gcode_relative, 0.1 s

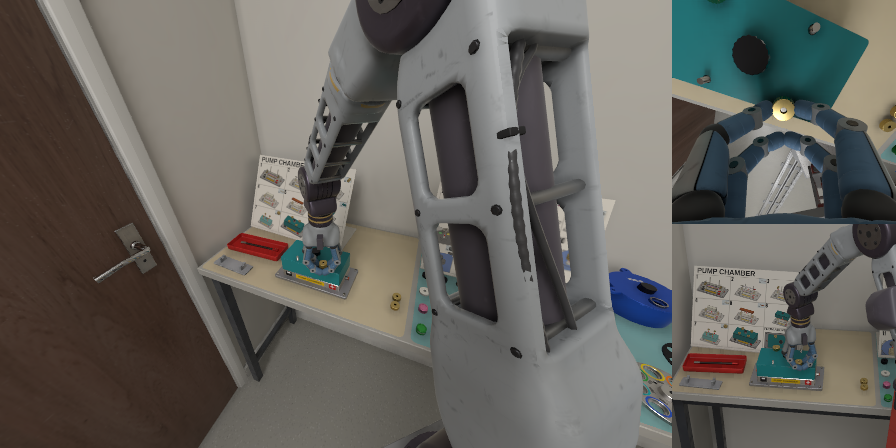R 749 51 99, 0 0 -100, -32 -95 0, 19, tips 19 -17 147, 18 18 146, -18 6 142, -18 -6 142. Base. Head -18 33. Camera 297 162 541, 80 -26 -54, -31 -95 0

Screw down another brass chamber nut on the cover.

G91 G1 X2.3 Y2.8 Z0.4 A0.0 B-0.2 C-12.4 S4.0
M100 (thumb) 0.0 -1.5 0.6
M100 (index) 0.0 2.5 1.0
M100 (middle) 0.0 2.5 1.0
M100 (ring) 0.0 -2.5 1.0
